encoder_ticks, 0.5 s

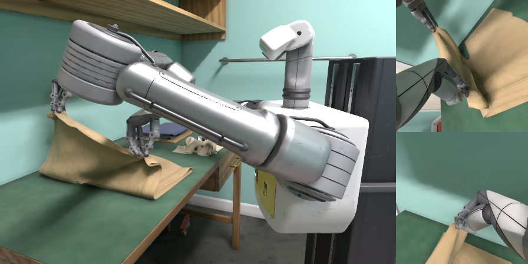R joints 78 54 -42 97 51 -89 80, 770 -231 1040, 28 25 -93, 90 -41 16, 0, tips 17 40 135, 26 53 135, 10 56 136, -11 51 131. L joints 113 31 -71 109 -103 94 -104, 457 -85 929, 9 24 -97, -93 36 0, 0, tips 17 -39 134, 26 -52 135, 8 -52 136, -11 -52 132. Torso joints 489. Base. Camera 283 642 1171, 1 -97 -25, -100 -1 -1
2940,2659,1565,3157,2633,1030,2957,0,17,40,135,26,53,135,10,56,136,-11,51,131,3331,2397,1238,3285,875,3116,864,0,17,-39,134,26,-52,135,8,-52,136,-11,-52,132,489,0,0,2048

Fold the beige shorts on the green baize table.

2937,2662,1567,3162,2634,1029,2959,0,23,88,108,18,28,121,6,43,128,-11,51,131,3334,2393,1238,3285,876,3119,867,0,23,-81,111,18,-28,122,5,-38,128,-11,-52,132,489,-52,-100,2049
